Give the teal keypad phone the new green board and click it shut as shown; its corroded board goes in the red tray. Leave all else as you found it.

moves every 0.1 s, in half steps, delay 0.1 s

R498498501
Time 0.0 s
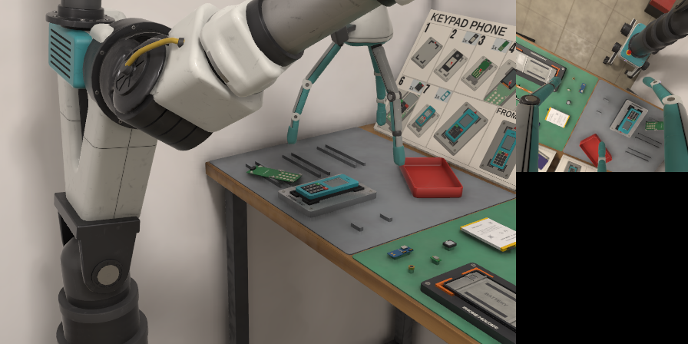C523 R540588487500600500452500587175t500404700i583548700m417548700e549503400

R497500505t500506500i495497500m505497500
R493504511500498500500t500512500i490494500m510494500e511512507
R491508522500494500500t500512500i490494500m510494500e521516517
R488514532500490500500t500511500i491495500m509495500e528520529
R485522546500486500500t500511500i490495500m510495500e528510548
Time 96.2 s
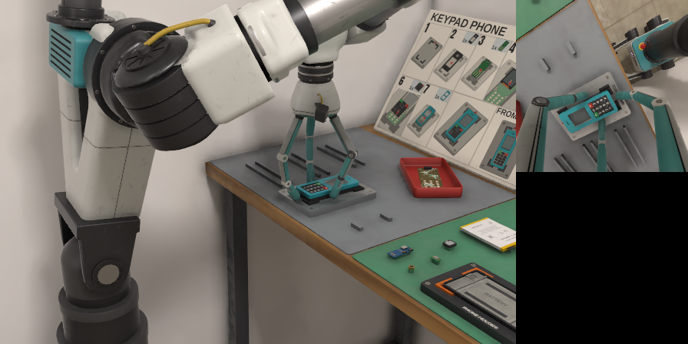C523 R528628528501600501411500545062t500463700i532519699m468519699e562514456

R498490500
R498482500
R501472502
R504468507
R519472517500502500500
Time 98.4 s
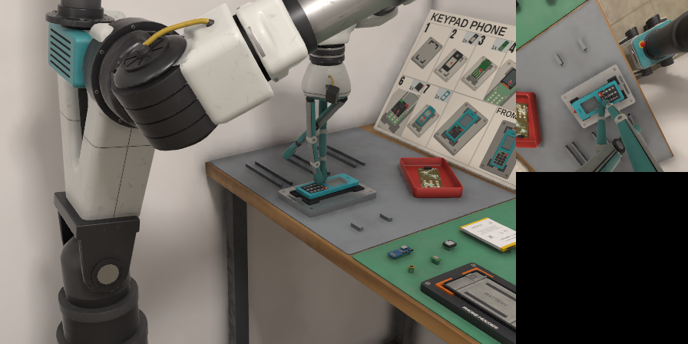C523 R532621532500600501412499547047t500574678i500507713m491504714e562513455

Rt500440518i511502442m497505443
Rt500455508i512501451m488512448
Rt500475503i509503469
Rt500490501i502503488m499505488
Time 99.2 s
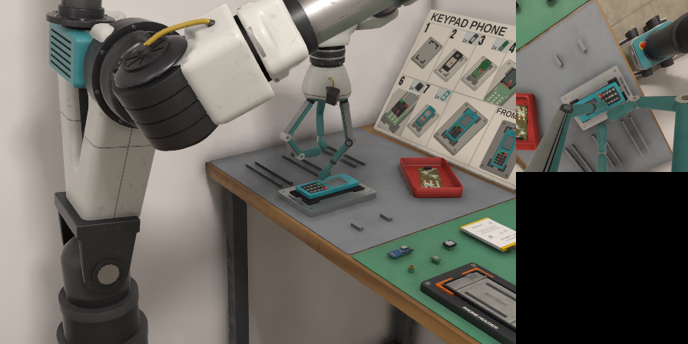C523 R533622531500600500412500547009t500503699i513508646m487507646e562514455

R506514508
R505514505
R501512502
R498512501
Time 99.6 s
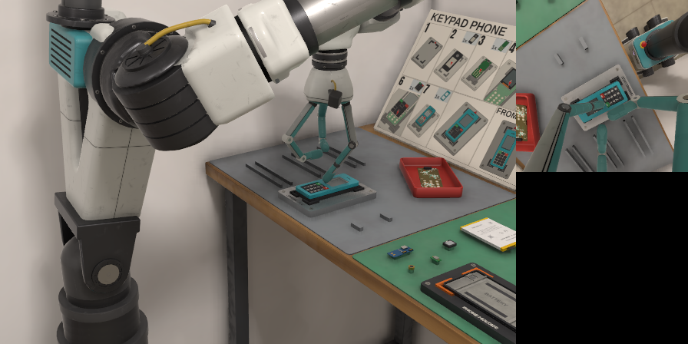C523 R534624532500600500412500547008t500500700i514508646m486508646e563515456

hold
R495506505
R495506505
hold
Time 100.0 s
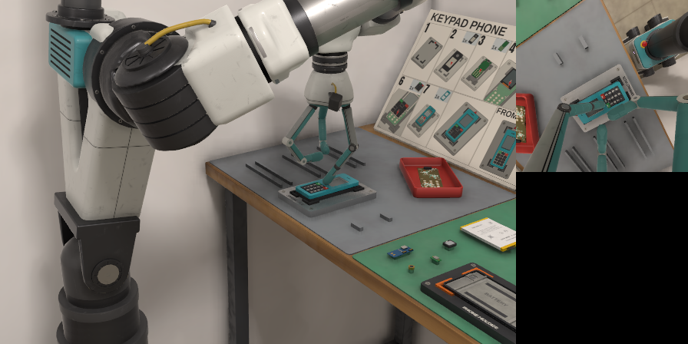C523 R534625532500600500412500547008t500500699i514508646m486508646e563515456

R498506501
R500506498
R501506496
R501506496
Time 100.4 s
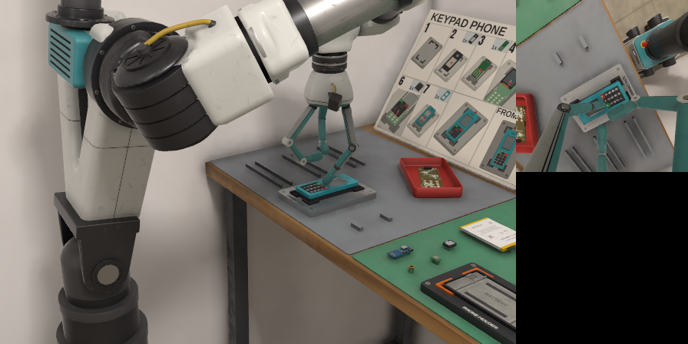C523 R534625532500600500412500547009t500501699i514508646m486508646e563515457

hold
R498504501
Rt500498502
R494504501t500497502
hold
Rt500497502
R496508501
R496512501t500497501
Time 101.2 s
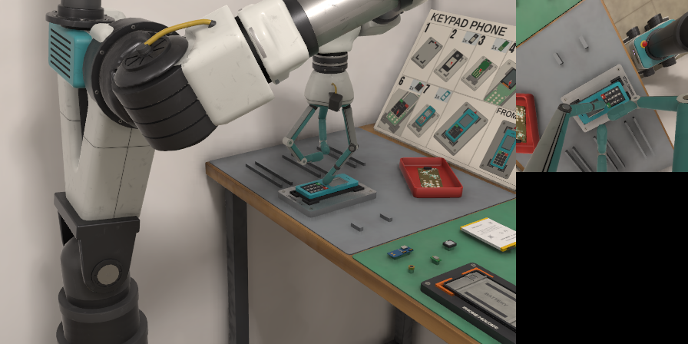C523 R534624532500600500412500547009t500501700i514508646m486508646e563515456

R498516501t500497501
R498518501
R498520501t500497502
R498522501
R496522501
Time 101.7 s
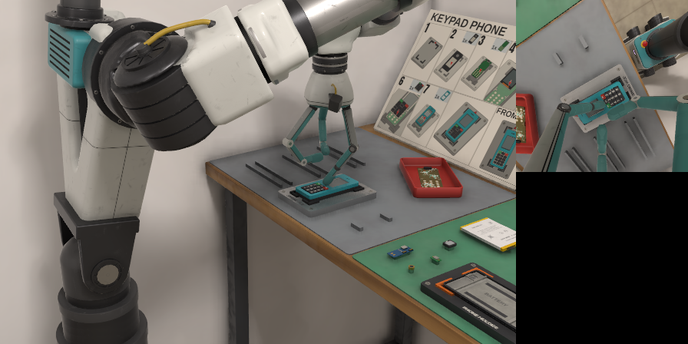C523 R534625532500600500412500547009t500501699i514508646m486508646e563516456

Rt500496503
R496522501
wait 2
R496514501t500495504
R496506501
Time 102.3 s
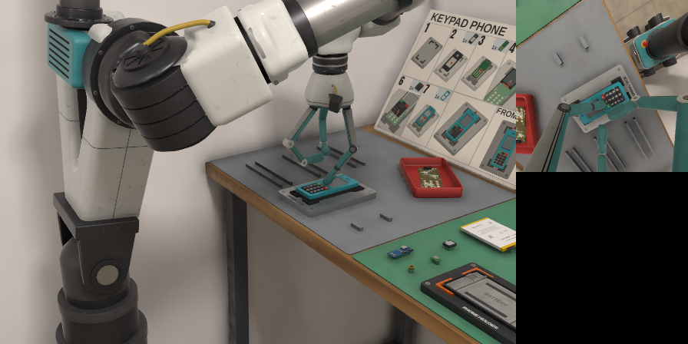C523 R534625532500600500412500547009t500501699i514508646m486508646e563516457

R496494501t500494504
R494480501
R491456496
R484432490t500496501e486462474
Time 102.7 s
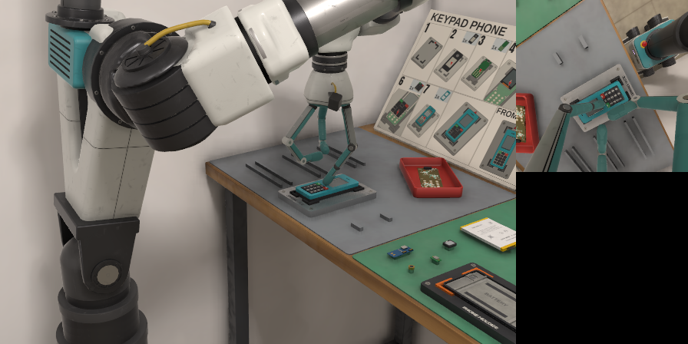C523 R534624532500600500412500547009t500500701i514508646m486508646e563516456

R475408486t500503498
R471396483t500504497
R471396483t500504498
R475408486
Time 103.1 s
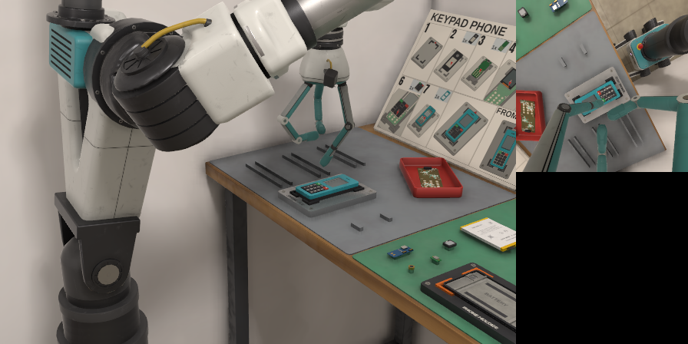C523 R531612530500600500412500547010t500498701i514508646m486508646e560508452

R478430489
R485450492
R489470495
R494484499
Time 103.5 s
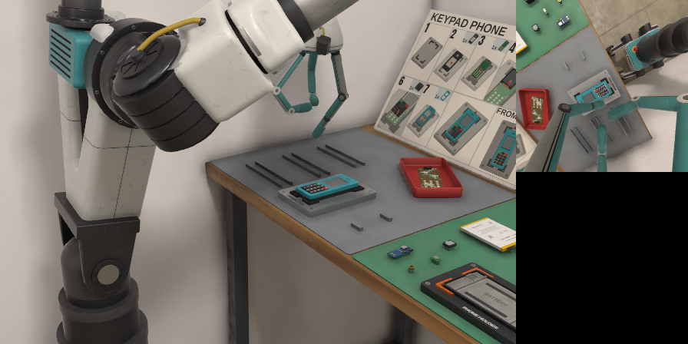C523 R528600528500600500412500547009t500500700i514508646m486508646e557503448

hold
hold
hold
Ri500500501m500500501
Rt500486504i505503515m495503515
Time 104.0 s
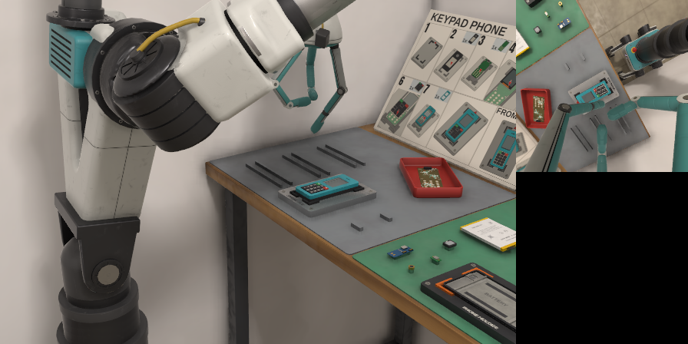C523 R527598528500600500412500547009t500500700i514508646m486508646e557502447

Rt500455508i524514541m475514541
Rt500428504i551529549m449530549
Rt500426495i559534532m441534532
Rt500453491
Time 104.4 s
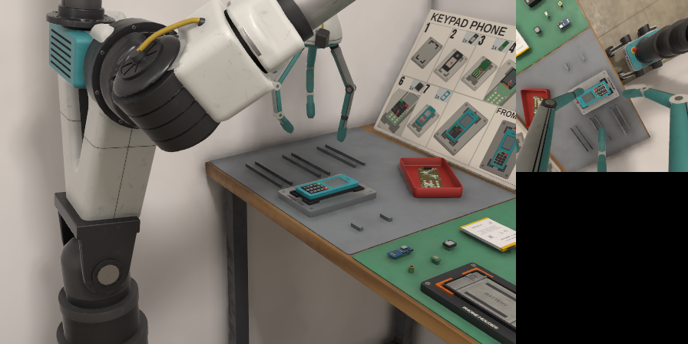C523 R527598528500600500412500547116t500436707i556532696m444532697e557502447

Rt500480494i517510500m484509500
hold
hold
hold
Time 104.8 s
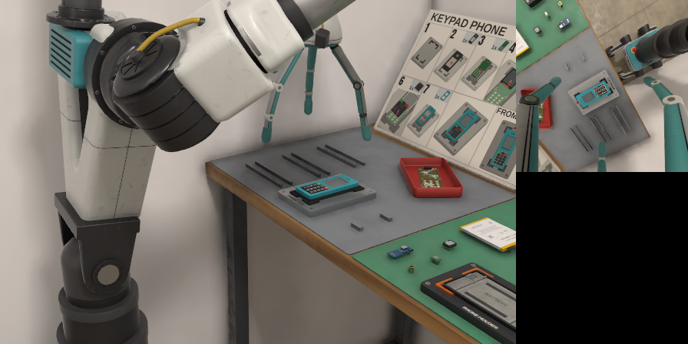C523 R527598528500600500412500547175t500404700i584549699m417548700e557502447

hold
hold
hold
hold
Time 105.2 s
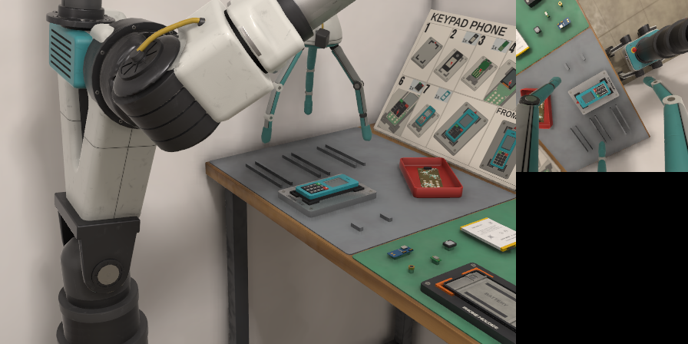C523 R527598528500600500412500547175t500404700i584549699m417548700e557502447

hold
hold
hold
hold
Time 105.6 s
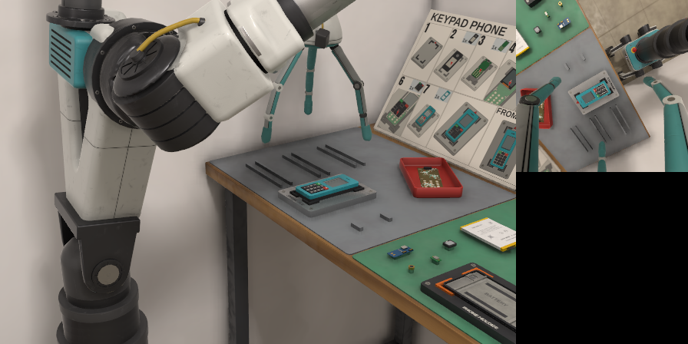C523 R527598528500600500412500547175t500404700i584549699m417548700e557502447

done
